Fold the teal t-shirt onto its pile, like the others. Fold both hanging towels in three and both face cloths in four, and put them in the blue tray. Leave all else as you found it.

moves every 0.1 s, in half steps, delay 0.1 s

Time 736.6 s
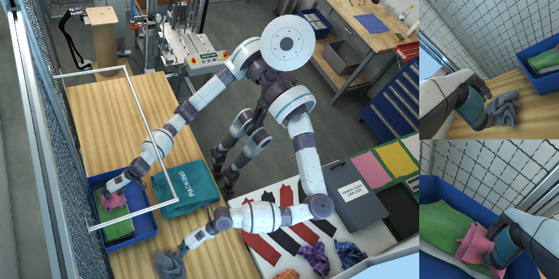C556 R442900409487599495409486462040t522528653i530590655m506587654e529847523 L541870339489599491576514563040t521472653i530412655m506412654e681802373

R504502502i500503499m500503500
R504502500t500501500i500498501m500499500
R504502502t501509500i500499501
R504502502t501518499i500494500m500497500
R504504502t502525496i500489499m500495499
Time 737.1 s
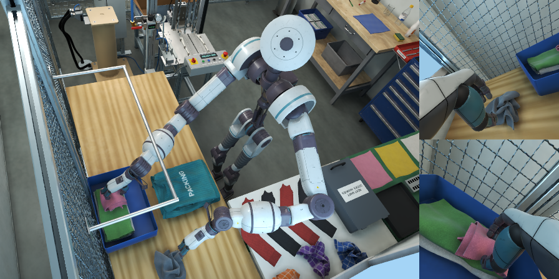C556 R443900409487599495409486462047t521525653i529594654m506591654e529848524 L541870339489599491576514563040t521472653i530412655m506412654e681802373

R504504502t502521496i500488499m500494499
R504502502t501510498i500493499m500495499
Rt500501501i500498500m500496500
R502502500t499498501i500499500
Rt499497501i501500500
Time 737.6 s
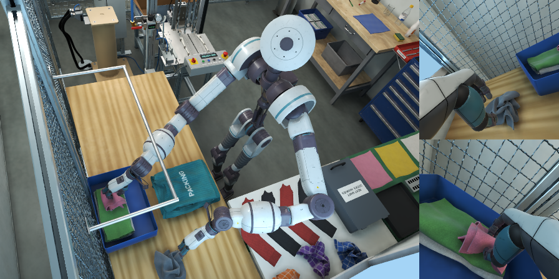C556 R444900410487599495409486462024t522541651i529586654m506586654e529849525 L541870339489599491576514563040t521472653i530412655m506412654e681802373

Rm500498500
Rt500498501i500501500
Rt500498501m500499501
R500500500t500498501
R502498500t499495501i500503501m500503501
R504498502t499488501i500508501m500509500
R504498502t499483500i500510500m500513499
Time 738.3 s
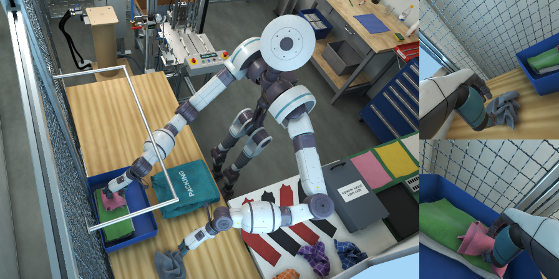C556 R444900410487599495409486462031t522535653i530588654m506585655e530849525 L541870339489599491576514563040t521472653i530412655m506412654e681802373

R504496502t500486500i500509500m500511500
R504494500i500506500m500508500
R504494502i500502500m500502500
R504496502
R504496502i500499500
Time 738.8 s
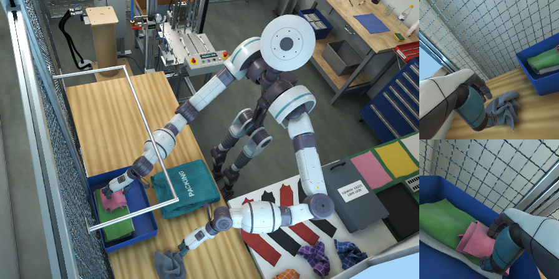C556 R445899410487599495409486462061t521518654i530599655m506599655e530850526 L541870339489599491576514563040t521472653i530412655m506412654e681802373

hold
hold
hold
R500494500
R502486500498498500500
R502476500498498502500
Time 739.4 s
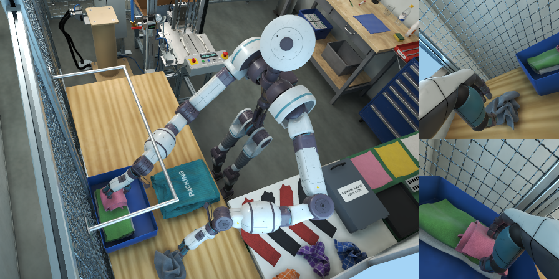C556 R446898411487599495409486462060t521518654i530598655m506599654e530851527 L541870339489599491576514563040t521472653i530412655m506412654e681802373

R502474500
R504470500500500502500e492496508
R504470502500500502500
R504472502498500502500
R504472502498500502500
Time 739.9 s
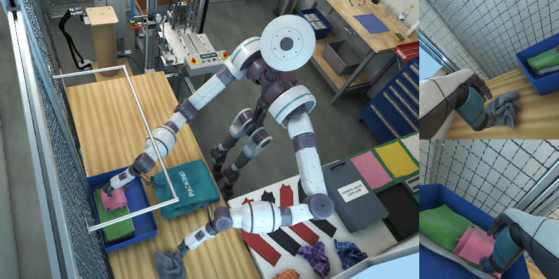C556 R447891411485599494409484461060t521518654i530598655m506599654e528851529 L541870339489599491576514563040t521472653i530412655m506412654e681802373

R506470502
R508470502500500504500
R508470502
R510476504498500502500
R508476502498500502500
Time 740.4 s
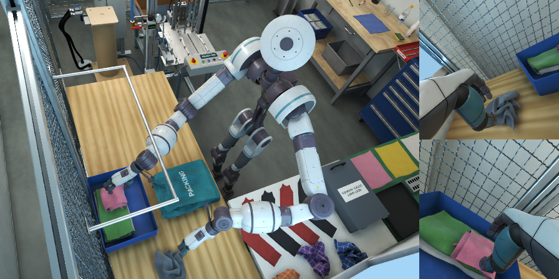C556 R448883411483598493410481462060t521518654i530598655m506599654e528851530 L541870339489599491576514563040t521472653i530412655m506412654e681802373

R508486504500500502500
R504492502
hold
hold
L496500502
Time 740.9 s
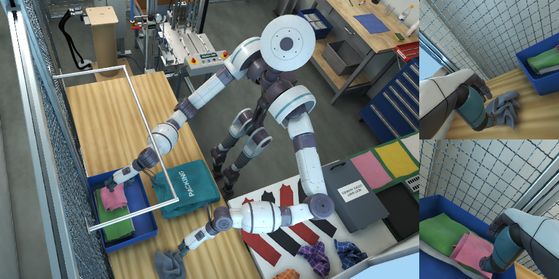C556 R450880412481598492410480462060t521518654i530598655m506599654e528852531 L541870339489599491576514563040t521472653i530412655m506412654e681802373

L490500506 B500501503
L482500512500502498500 B500501506
L474500516500504498500 B501502510
L466502522500506500500 B501503512
L458502525500506500500 B501503515
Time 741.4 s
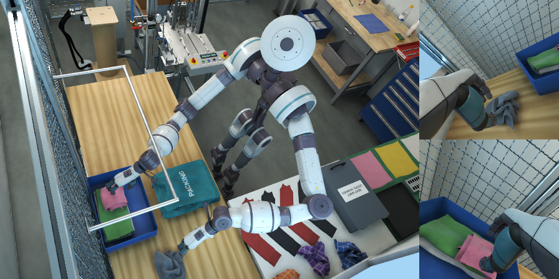C556 R452879407481598491411480460060t521518654i530598655m506599654e528852529 L540870340490599491576514563040t521472653i530412655m506412654e680804373

L452500529500506500500e462512498 B501504517
L446498535500508502500 B501504520
L444498537500508502500 B501505521
L439504541502508500500 B501505522
L438500539500510500500 B502505523
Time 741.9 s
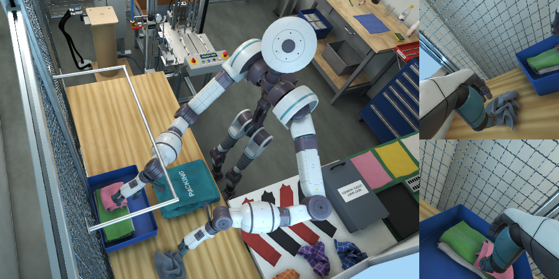C556 R462880393482598490414480454060t521518654i530598655m506599654e529852520 L540870340489599491576514564040t521472653i530412655m506412654e681809373

L435500541500510500500 B502505523
L437500541500508500500 B502505523
L439500541500508500500e448514499 B501505522
L444500537500508500500e452510497 B501504521
L448500533500508500500e456510499 B501504520
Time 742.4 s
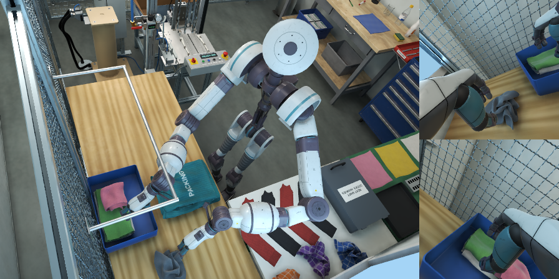C556 R475880376483598489418480447060t521518654i530598655m506599654e531852509 L540870339490599491576513564040t521472653i530412655m506412654e681814374

L452502531500508500500 B501504518
L458498525498506502500 B501503515
L468502522500504500500 B501503512
L474502518500504500500 B501502509
L482498510 B500501506
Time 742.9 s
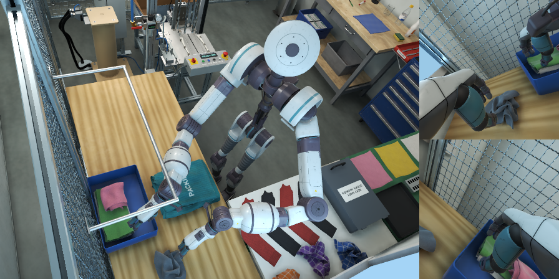C556 R485880366484598488421480442060t521518654i530598655m506599654e534852501 L541870339490599492576513564040t521472653i530412655m506412654e682817376

L492500504 B500501503
hold
hold
L500500500
hold
hold
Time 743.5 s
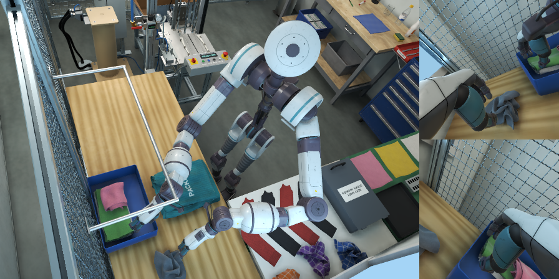C556 R486880364484598488421480442060t521518654i530598655m506599654e534852499 L541870339489599491576514564040t521472653i530412655m506412654e682817376

R502500496t500501500i500499500 L498504482500498500500
R504500490498498498500t500504500i500496500m500496500 L496510462502494498500
R508500482498496496500t500508500i500492500m500493500 L493518438502490498500
R510502478498496494500t500511500i500490500m500490500 L491522420502486496500
R514502472496496494500t500501500i500499500m500498500 L489528414504484496500
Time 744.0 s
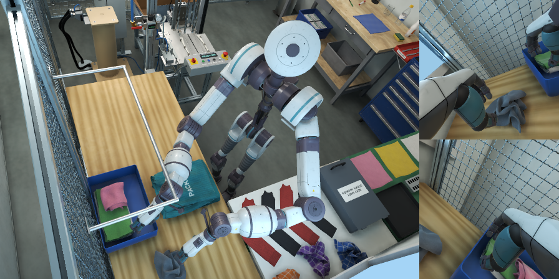C556 R487880362486598487422481440050t521523654i530593655m506594654e535851498 L540872330491599492572512568040t521472653i530412655m506412654e678818376

R518500470494496494500t500508498i500495499m500498499 L487530416504484496500
R526502464496494492500t500500499i500498500m500499500 L489540422502482496500
R535508454496492492500t500504500i500496500m500496500e502478474 L487544428502478496500e438506505
R541524448496492492500t500502501i500497501m500496501e494470474 L487550438502480498500
R547542451496494492500t500500501i500499500m500500501e488466476 L489552450500482498500
